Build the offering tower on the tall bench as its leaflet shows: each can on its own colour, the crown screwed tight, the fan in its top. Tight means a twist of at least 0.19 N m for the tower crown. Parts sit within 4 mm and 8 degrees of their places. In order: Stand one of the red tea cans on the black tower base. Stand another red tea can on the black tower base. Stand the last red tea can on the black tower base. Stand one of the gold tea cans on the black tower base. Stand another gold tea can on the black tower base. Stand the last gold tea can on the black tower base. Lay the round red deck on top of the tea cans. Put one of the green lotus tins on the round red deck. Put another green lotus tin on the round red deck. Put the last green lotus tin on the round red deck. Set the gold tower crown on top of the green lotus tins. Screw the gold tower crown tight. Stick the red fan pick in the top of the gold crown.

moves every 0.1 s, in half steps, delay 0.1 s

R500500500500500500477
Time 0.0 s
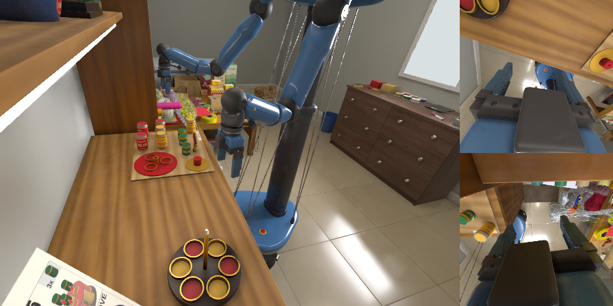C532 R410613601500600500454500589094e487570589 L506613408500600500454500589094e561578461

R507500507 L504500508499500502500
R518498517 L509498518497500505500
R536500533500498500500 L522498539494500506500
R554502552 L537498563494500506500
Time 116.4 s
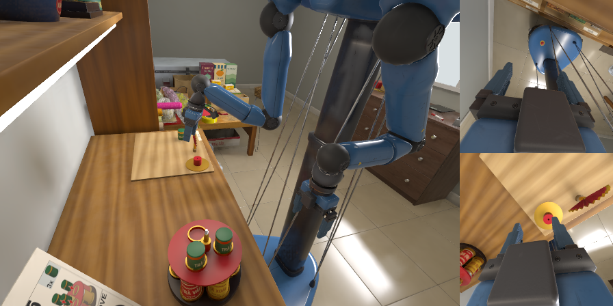C532 R463620472480598499520505598062e549594475 L569631369500600500455500589094e640573405

R467514605508506495500
R466514604506506494500
R466514604504506493500
R468518603503506492500
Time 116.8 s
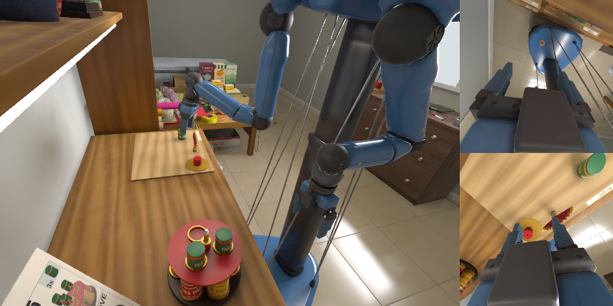C532 R456623495484599503525501597062e538594475 L568631369500600500455500589094e640573405

R468522603503506492500
R467524602501508491500
R467528598500506493500
R473534590498506492500
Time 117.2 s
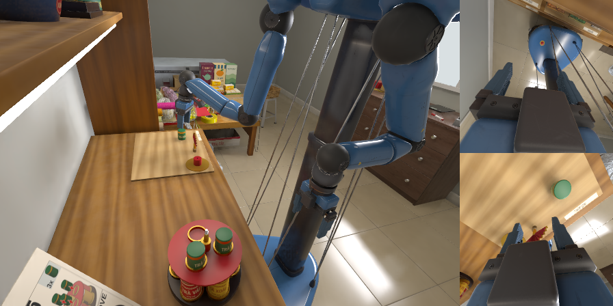C532 R450627517490599504529499596062e524593482 L568631369500600500455500589094e640573405

R476540577498506492500
R483540556497506493500
R490538534497506493500
R495532518497504493500
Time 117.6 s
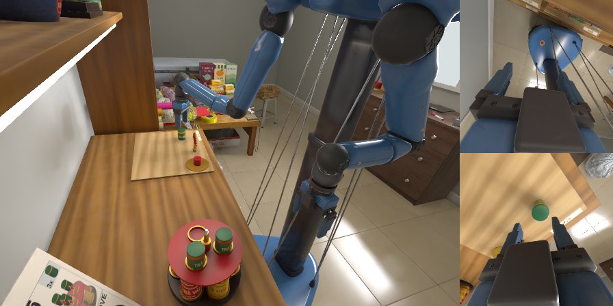C532 R445636533496600502533500594062e514589490 L568631369500600500455500589094e640573405

R497524508499504494500
R499512502499502497500
hold
hold
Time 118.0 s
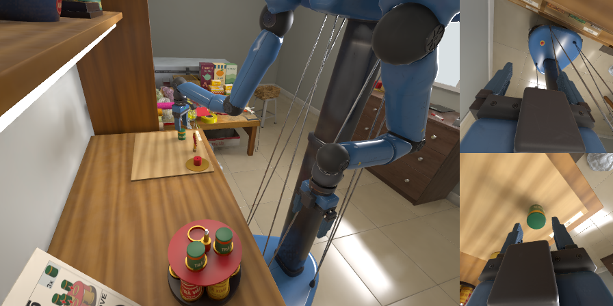C532 R444641536501600500536500593062e511588493 L568631369500600500455500589094e640573405

R500512500
R500526500
R500534500
R500536500
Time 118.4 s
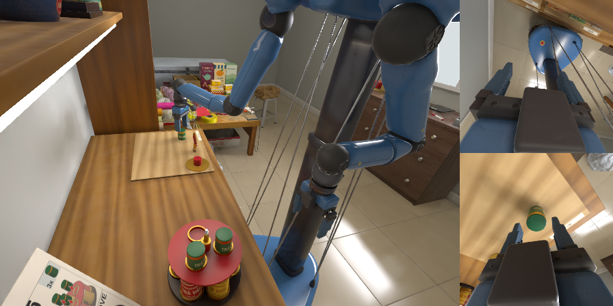C532 R444644536500600500536500593062e511588493 L569631369500600500455500589094e640573405

R500528500
R500518500
hold
hold
